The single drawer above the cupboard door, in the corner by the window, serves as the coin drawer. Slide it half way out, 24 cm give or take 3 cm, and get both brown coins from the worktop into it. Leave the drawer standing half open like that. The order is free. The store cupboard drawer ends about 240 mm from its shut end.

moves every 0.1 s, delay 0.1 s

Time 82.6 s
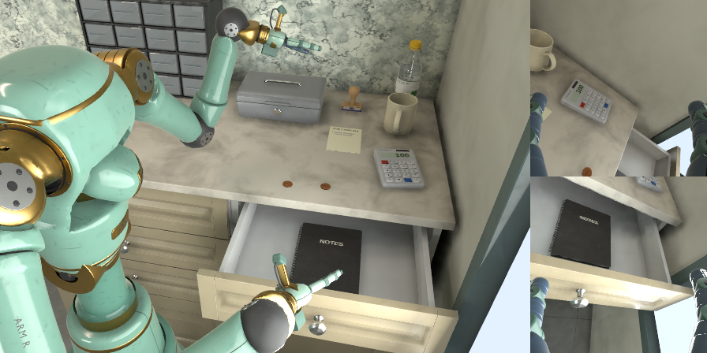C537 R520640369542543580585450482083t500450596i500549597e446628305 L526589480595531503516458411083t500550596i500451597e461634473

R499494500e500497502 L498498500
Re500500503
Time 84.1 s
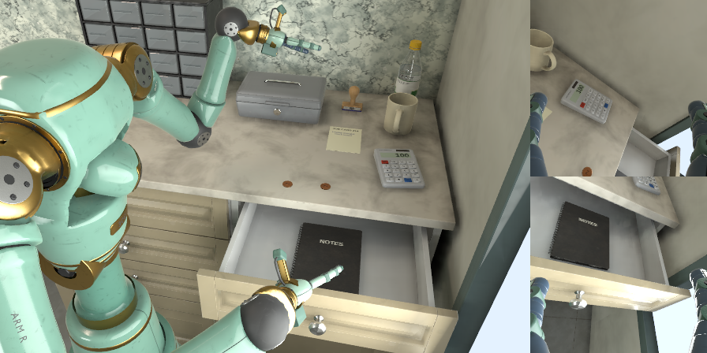C537 R520638369542543580585450482083t500450596i500549597e446626306 L526589480595531503516458411083t500549596i500451597e460633472

L502516494502498505500t500488496i500512496
L505529490503496508500t500489494i500512493
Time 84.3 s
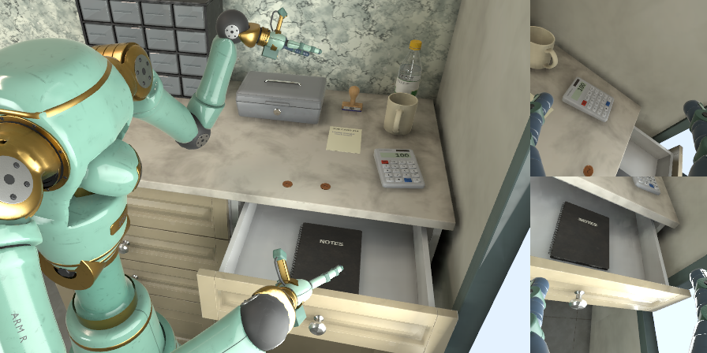C537 R520638369542543580585450482083t500450596i500549597e446626306 L526593479594534505519459411070t500541596i500461595e459634471

L508540488504495511500t500491492i500512490
L509544486505495512500t500487491i500511491
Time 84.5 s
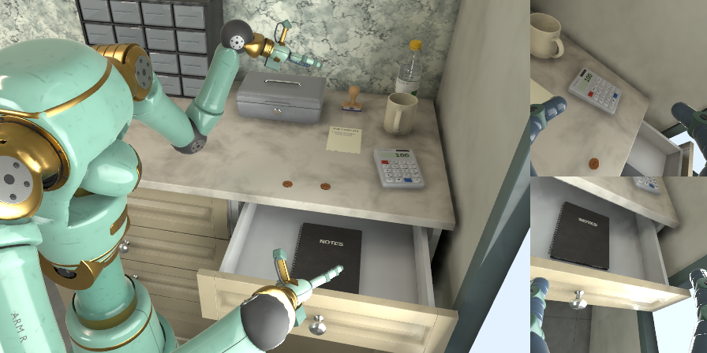C537 R520638369542543580585450482083t500450596i500549597e446626306 L528599477592539508524462411060t500537592i500466592e457636469

L508546486505494513500i500510494
L508547486504494513500t500493496i500503498e492509489
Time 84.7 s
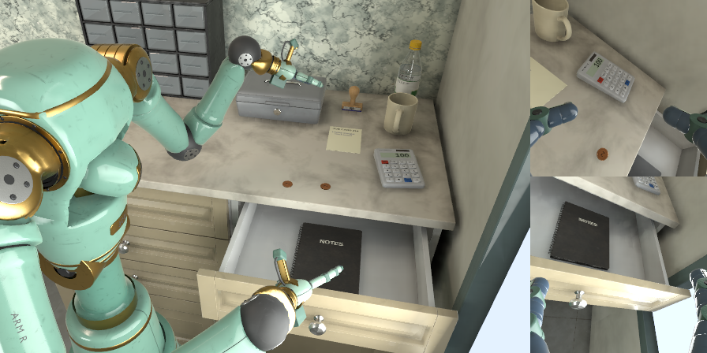C537 R520638369542543580585450482083t500450596i500549597e446626306 L530609474587547513531468410044t500528587i500473586e455638467

L509546486504494513500t500496499i500504500e495507489
L509546486505494513500e498506487
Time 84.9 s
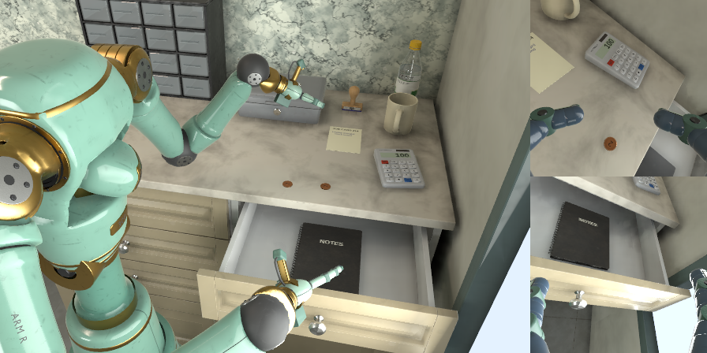C537 R520638369542543580585450482083t500450596i500549597e446626306 L532620471581555519538475411038t500525585i500476585e453641464

L509546486505494513500t500498500i500502500e501506486
L509546486505494512500e504506486
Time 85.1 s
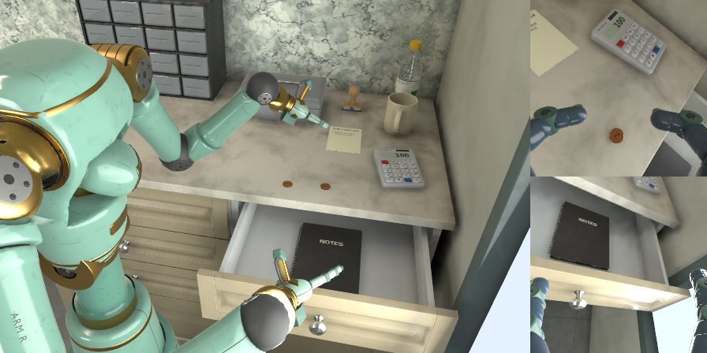C537 R520638369542543580585450482083t500450596i500549597e446626306 L534630468574562525544482412034t500523584i500478585e452642461

L508546486505494512500e506505485
L507544488504495512500e507503485
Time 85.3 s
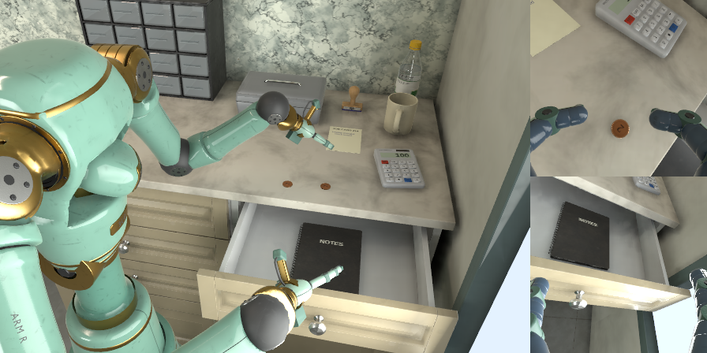C537 R520638369542543580585450482083t500450596i500549597e446626306 L537643465565569532551492414033t500522584i500478585e453644457

L506541491503495511500e508502487
L504536494502497506500
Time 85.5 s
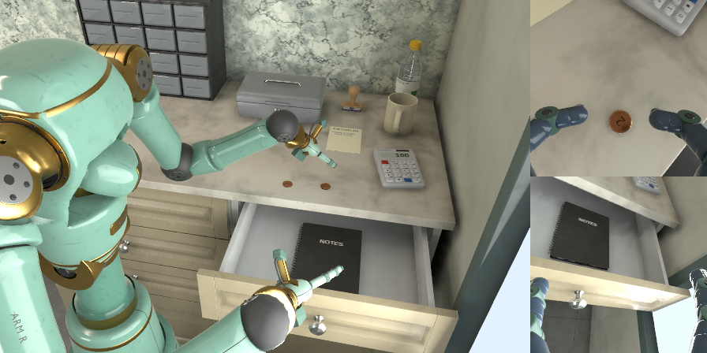C537 R520638369542543580585450482083t500450596i500549597e446626306 L538653463558573536554498416033t500522584i500478585e455644454

L501530496501499502500
L499522499
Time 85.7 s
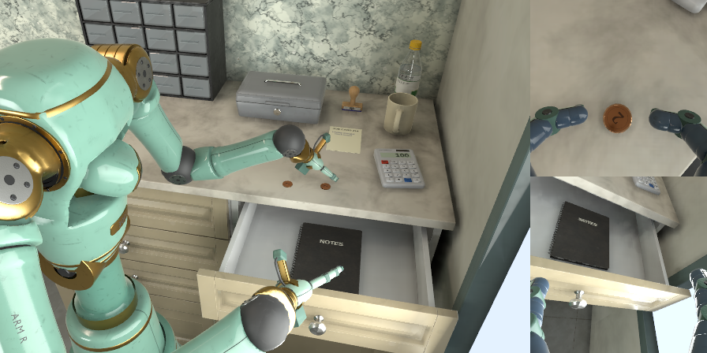C537 R520638369542543580585450482083t500450596i500549597e446626306 L539658462556574537555500416033t500522584i500478585e455645453

L499514500
L499506500
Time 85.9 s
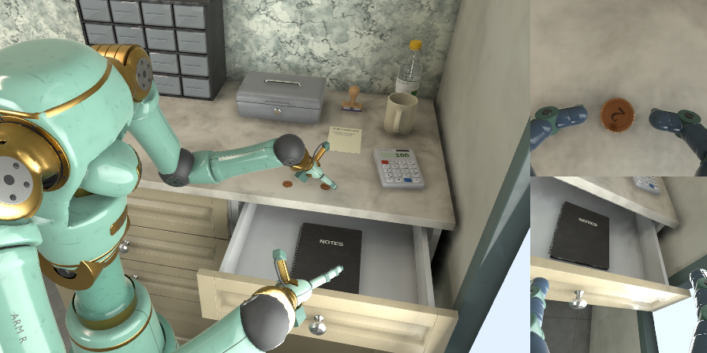C537 R520638369542543580585450482083t500450596i500549597e446626306 L539663462556574537555500417033t500522584i500478585e453645451

R499499500 L499501500
hold
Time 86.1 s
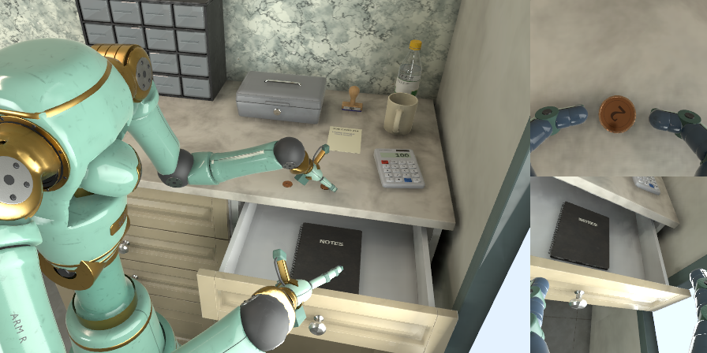C537 R520638369542543580585450482083t500450596i500549597e446626306 L539664462556574537555500417033t500522584i500478585e453646451

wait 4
L499498500
hold
hold
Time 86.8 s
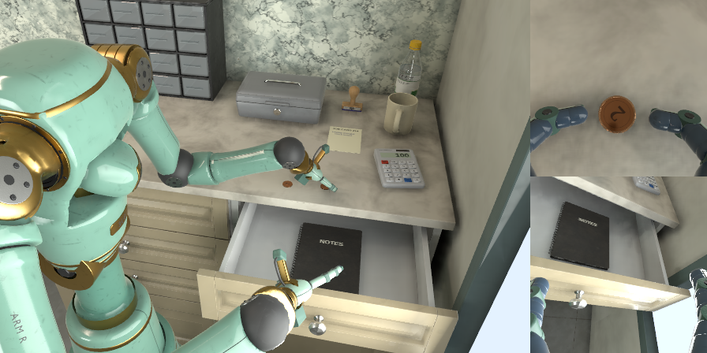C537 R520638369542543580585450482083t500450596i500549597e446626306 L539663462556574537555500417033t500522584i500478585e453646451

hold
L499501501
L499503502
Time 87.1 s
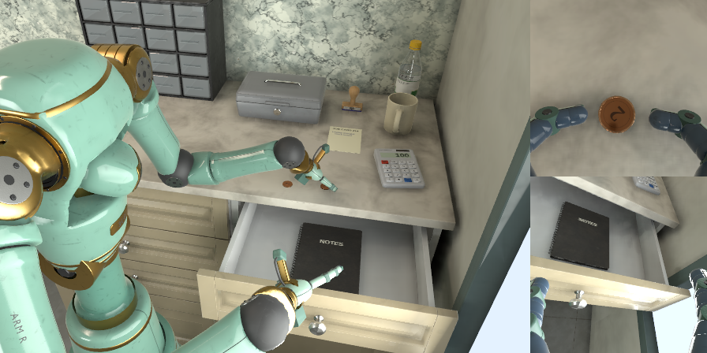C537 R520638369542543580585450482083t500450596i500549597e446626306 L539663462556574537555500417033t500522584i500478585e453646451

L500504502
L500504501
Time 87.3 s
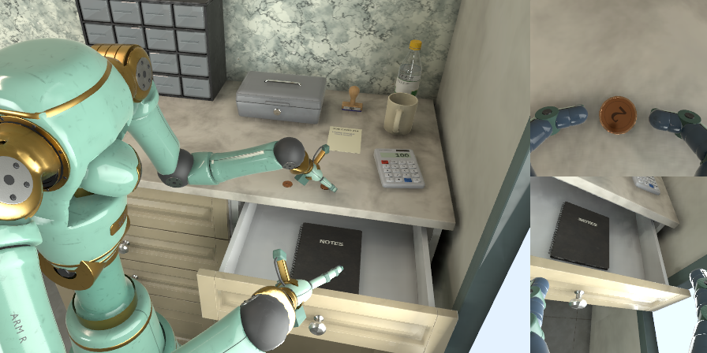C537 R520638369542543580585450482083t500450596i500549597e446626306 L539664462556574537555500417033t500522584i500478585e453646451

L499505500
L499505500
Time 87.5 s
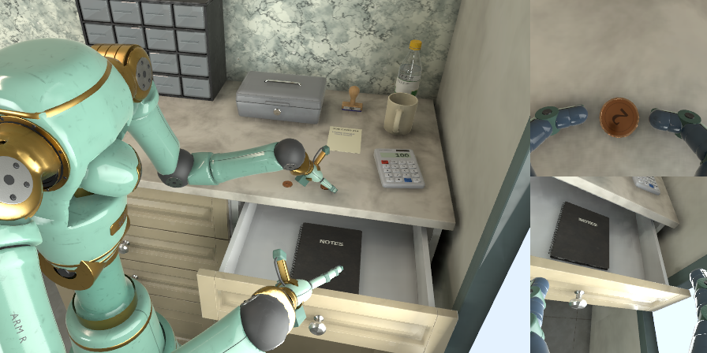C537 R520638369542543580585450482083t500450596i500549597e446626306 L539665462556574537555500417033t500522584i500478585e453646451

L499505500
L499505500
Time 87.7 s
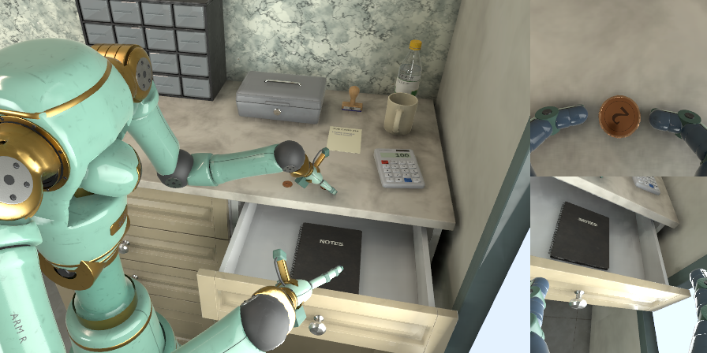C537 R520638369542543580585450482083t500450596i500549597e446626306 L539666462556574537555500417033t500522584i500478585e453646451

L499499500i500503500
Lt500498500i500507499
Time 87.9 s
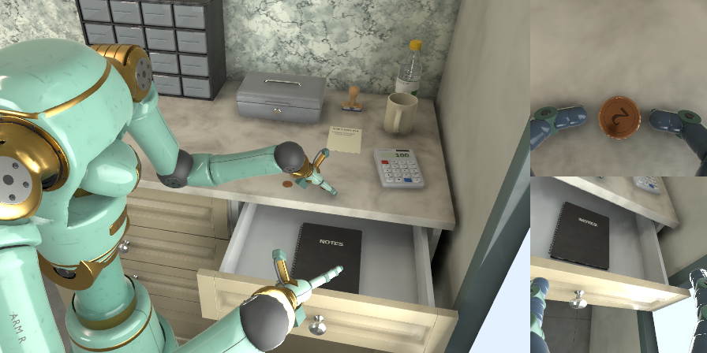C537 R520638368542543580585450482083t500450596i500549597e446626306 L539667462556574537555500417033t500522584i500478584e453646451

Lt500497499i500507498
Lt500496499
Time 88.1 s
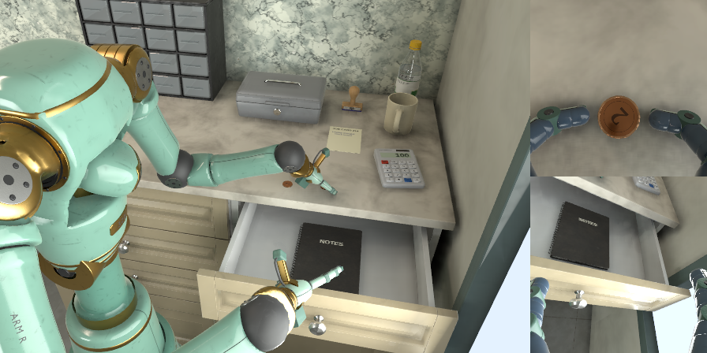C537 R520638369542543580585450482083t500450596i500549597e446626306 L539666462556574537555500417030t500522584i500480584e453646451

hold
Li500501500
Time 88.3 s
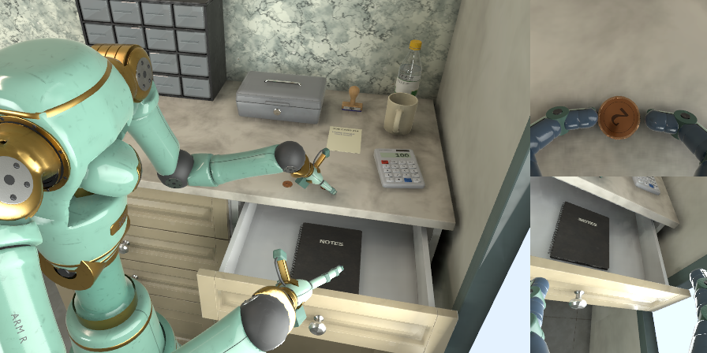C537 R520638369542543580585450482083t500450596i500549597e446626306 L539666462556574537555500417023t500519583i500485583e453646451

Lt500504501i500493502
L499500500i500493502
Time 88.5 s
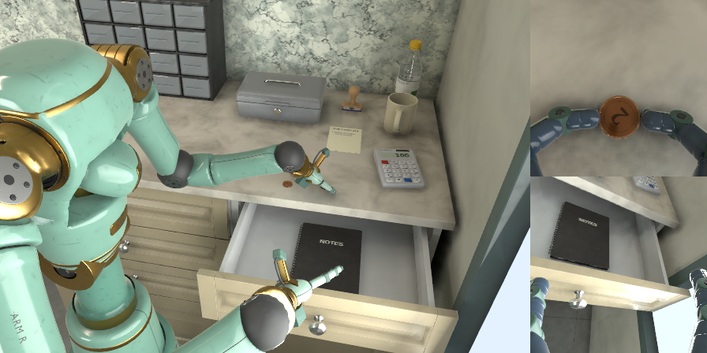C537 R520638369542543580585450482083t500450596i500549597e446626306 L539666462556574537555500417022t500518583i500485583e453646451

Lt500495501i500503502
L498500500i500504501
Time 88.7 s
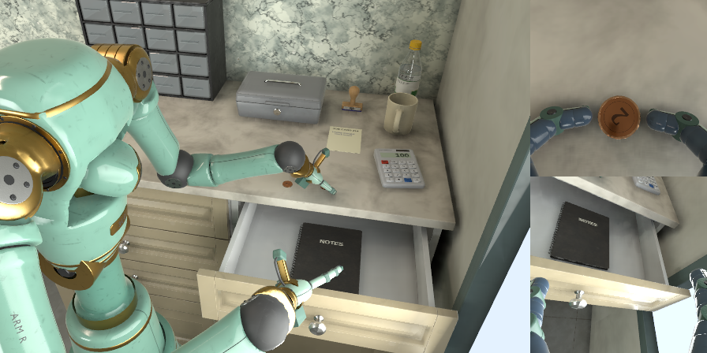C537 R520638369542543580585450482083t500450596i500549597e446626306 L539666462556574537555500417030t500521584i500480584e453646451

Li500505500
Lt500497500i500505500
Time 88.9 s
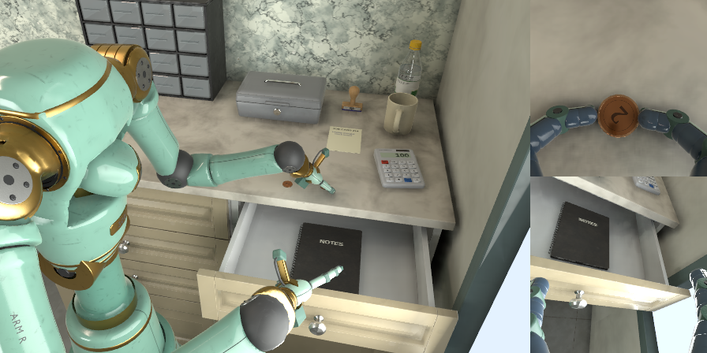C537 R520638369542543580585450482083t500450596i500549597e446626306 L539666462556574537555500417021t500515584i500484585e453646451

Lt500502500i500502500
Lt500500499i500506498
Lt500499498i500507497
Lt500496498i500507497
hold
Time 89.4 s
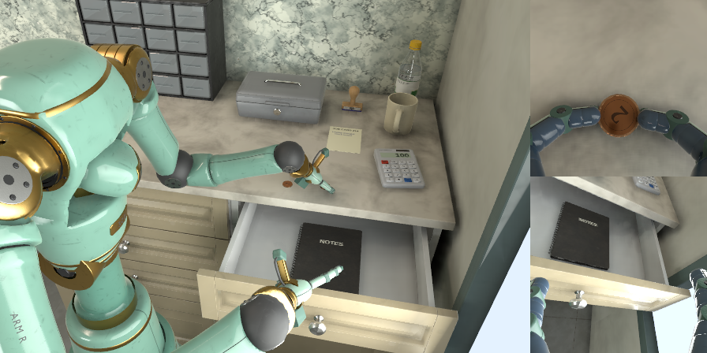C537 R520638369542543580585450482083t500450596i500549597e446626306 L539666462556574537555500417020t500516584i500485584e452646451

hold
L499497500t500496499
L499494500
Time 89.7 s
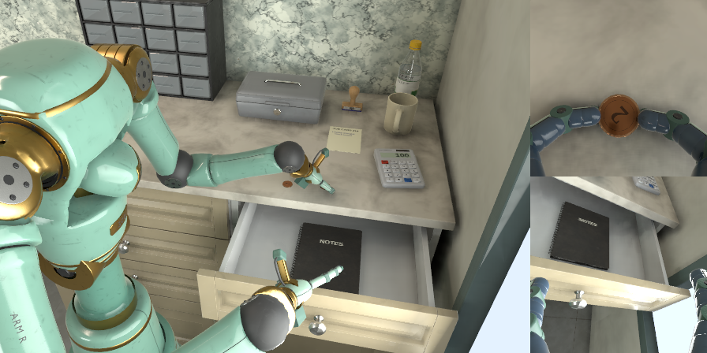C537 R520638369542543580585450482083t500450596i500549597e446626306 L539666462556574537555500417020t500516584i500485585e452646451

L499488500499500501500i500505498
L497484499t500497499i500503499
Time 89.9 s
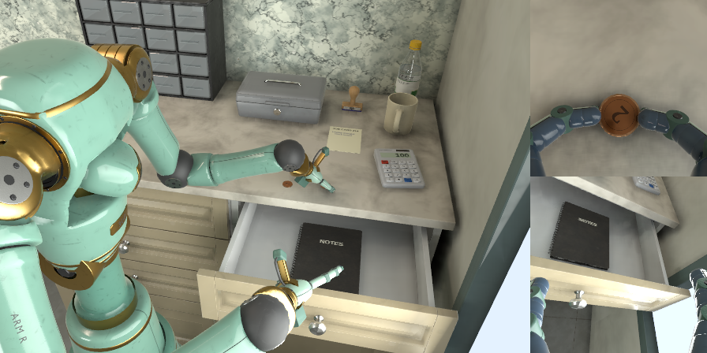C537 R520638369542543580585450482083t500450596i500549597e446626306 L539665462556575537555500417020t500516585i500485584e453646451

L493484495499500501500
L487486491499500502500
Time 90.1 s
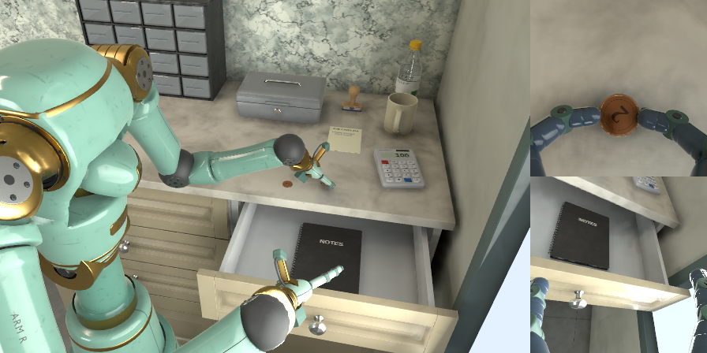C537 R520638369542543580585450482083t500450596i500549597e446626306 L537661461555576536555500417020t500516585i500485585e453646451

L476490483498500503500
L466494475498500503500e479506493
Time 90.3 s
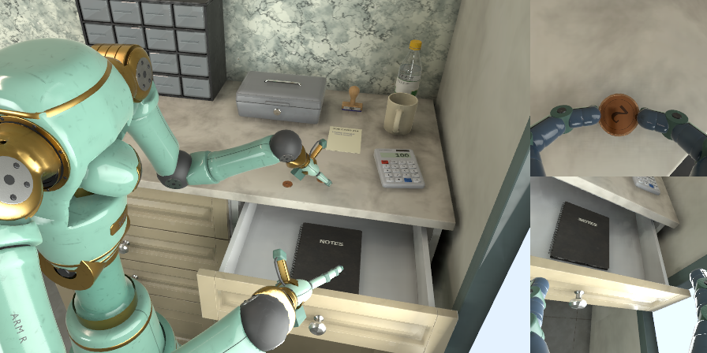C537 R520638369542543580585450482083t500450596i500549597e446626306 L533659458553577535555500417020t500516585i500485585e451647449

L460496471498500503500
L458498470498500504500
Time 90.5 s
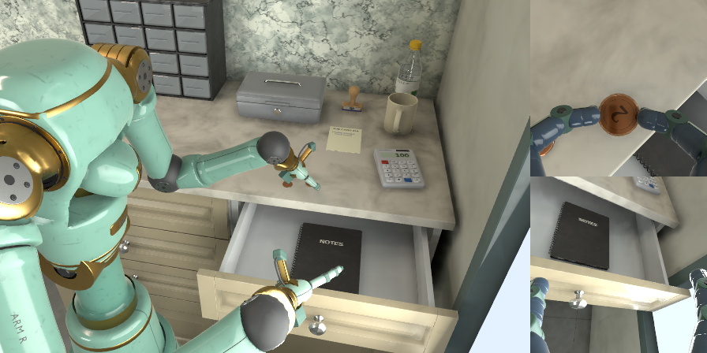C537 R520638369542543580585450482083t500450596i500549597e446626306 L524658451551579534555500417020t500516585i500485585e445648448

L459504470497500504500
L462512472497500504500e470502488
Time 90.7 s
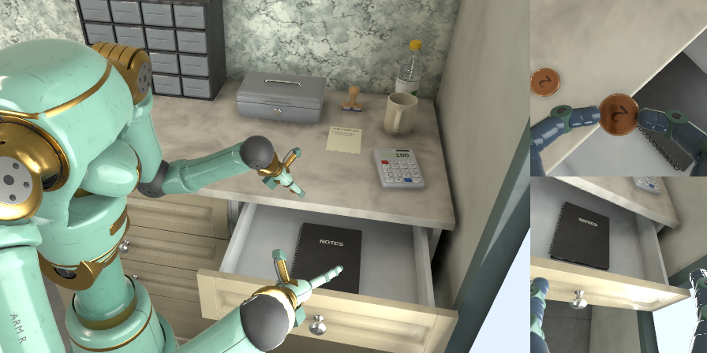C537 R520638369542543580585450482083t500450596i500549597e446626306 L518658446549581533555500416020t500516585i500485585e441649446

L470526478497500505500e472500492
L480539485497500505500e477498493
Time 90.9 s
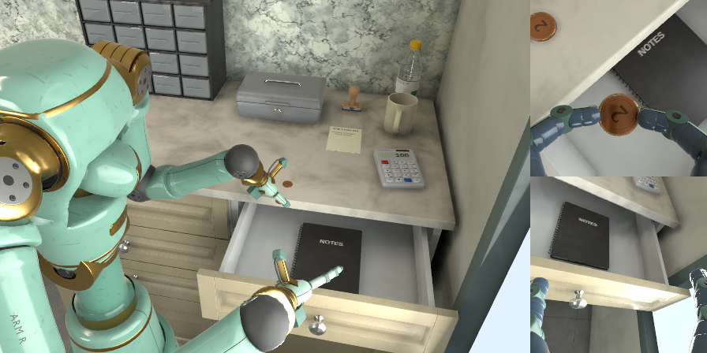C537 R520638368542543580585450482083t500450596i500549597e446626306 L510662440547583531555500416020t500516585i500485585e434649443

L489547493497500504500e485498496
L496549498497500504500e493499498
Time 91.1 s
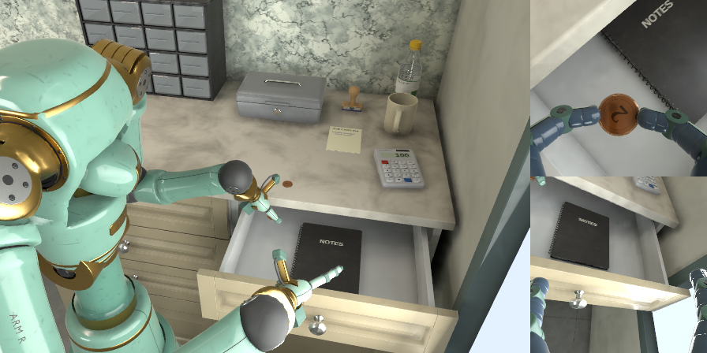C537 R520638368542543580585450482083t500450596i500549597e446626306 L506674437543586529555500416020t500516585i500485585e427648441

L499547500497500504500e500500499
L499543501498500503500e503501499
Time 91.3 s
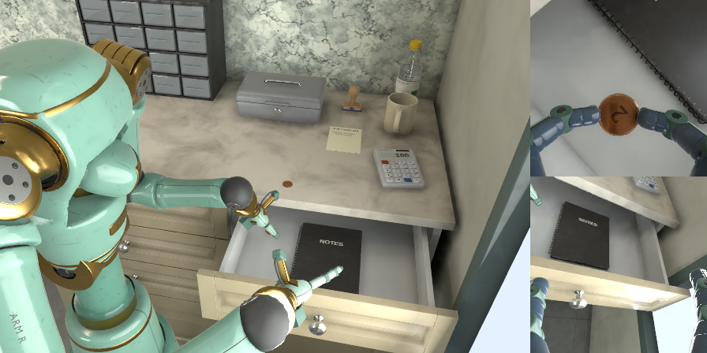C537 R520638368542543580585450482083t500450596i500549597e446626306 L506685437540587527555500416020t500516585i500485585e427648441

L499535501e503501499
L499526500499500500500
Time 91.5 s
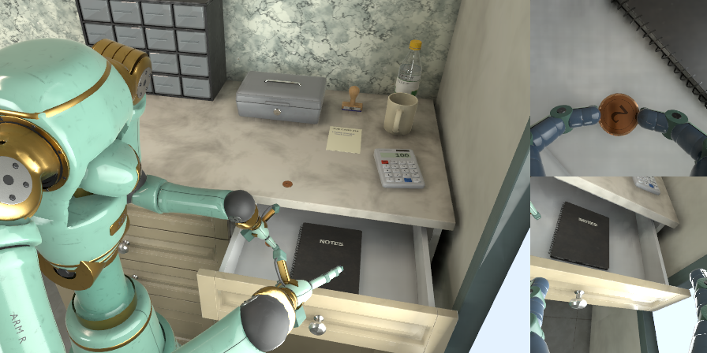C537 R520638369542543580585450482083t500450596i500549597e446626306 L506691437539588526555500417020t500516585i500485585e427648441

L499518500
L499512501
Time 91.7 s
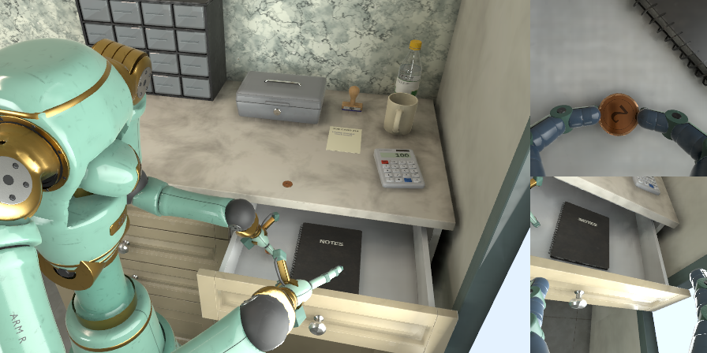C537 R520638368542543580585450482083t500450596i500549597e446626306 L506697437539588526555500417020t500516585i500485585e428649440

hold
hold
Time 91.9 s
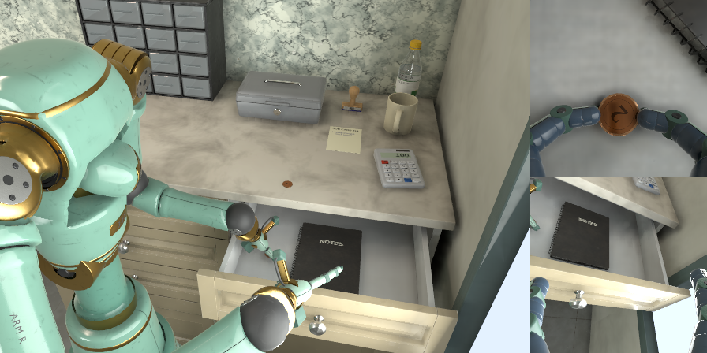C537 R520638368542543580585450482083t500450596i500549597e446626306 L506699437539588526555500417020t500516585i500485585e428649440

hold
L500501500
L500503500
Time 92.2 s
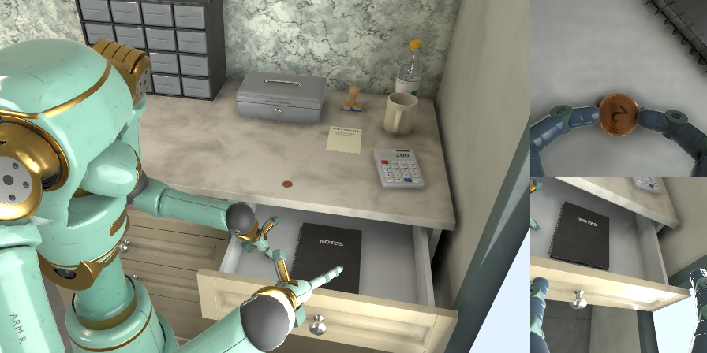C537 R520638368542543580585450482083t500450596i500549597e446626306 L506699437539588526555500417020t500516585i500485585e428649440

L499505500
L499505501
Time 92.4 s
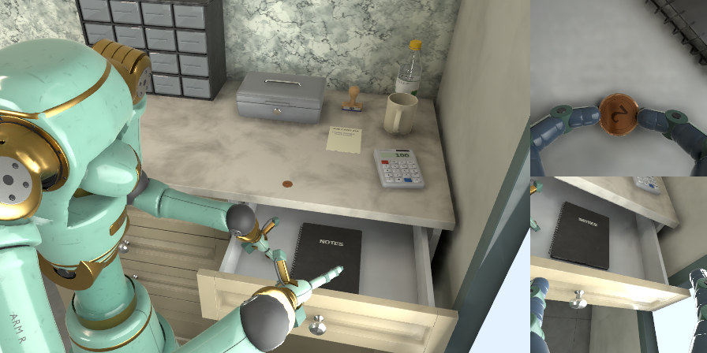C537 R520638368542543580585450482083t500450596i500549597e446626306 L506699437539588526555500417020t500516585i500485585e429649440

L499505501
L499499500
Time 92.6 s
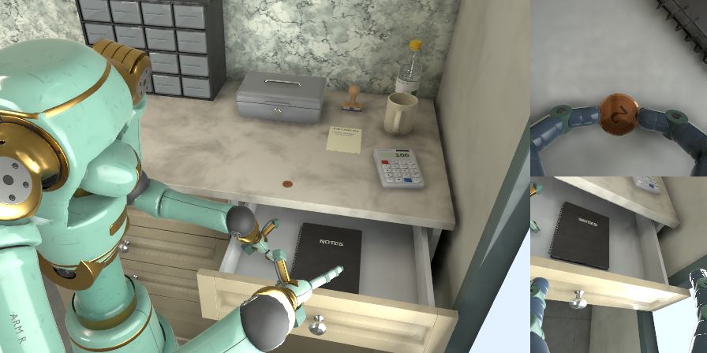C537 R520638368542543580585450482083t500450596i500549597e446626306 L506700437540588526555499417020t500516584i500485584e429649440

hold
hold
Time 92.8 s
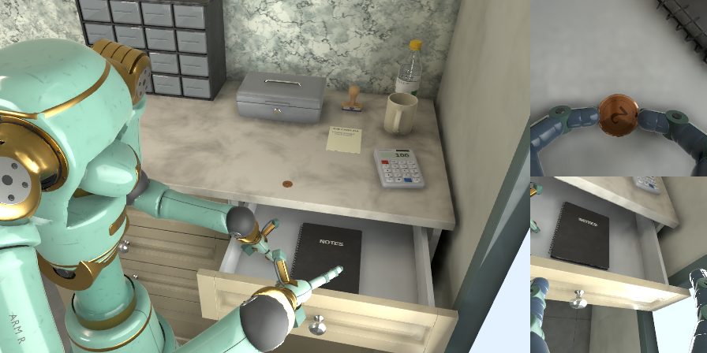C537 R520638368542543580585450482083t500450596i500549597e446626306 L506700437539588526555500417020t500515584i500485585e429649440

hold
hold
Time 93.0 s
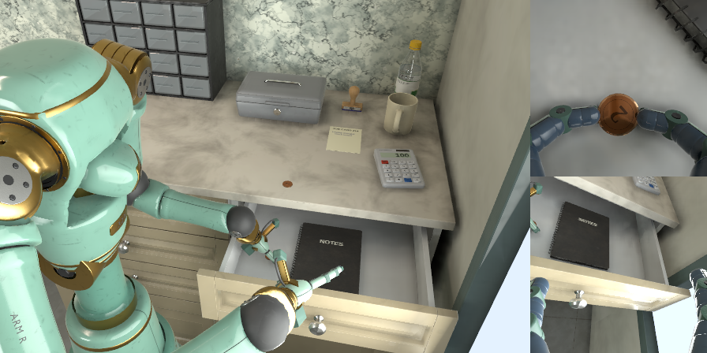C537 R520638368542543580585450482083t500450596i500549597e446626306 L506700437539588526555500417020t500515584i500485585e429649440

hold
Lt500499499i500503499
Lt500499500i500501500
Lt500502500i500498500
Lt500504500i500496500
Lt500505500i500495500
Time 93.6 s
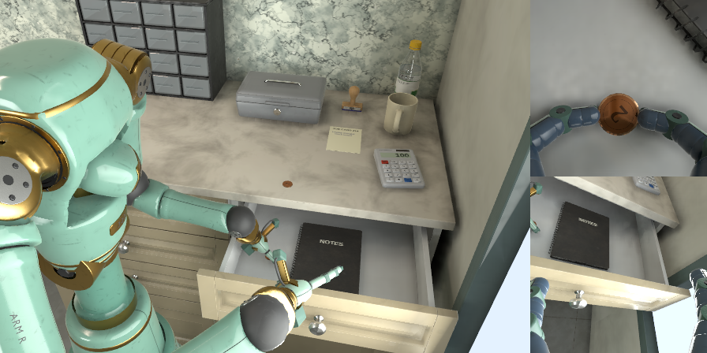C537 R520638368542543580585450482083t500450596i500549597e446626306 L506700437539588526555500417021t500516584i500484585e429649440

hold
hold
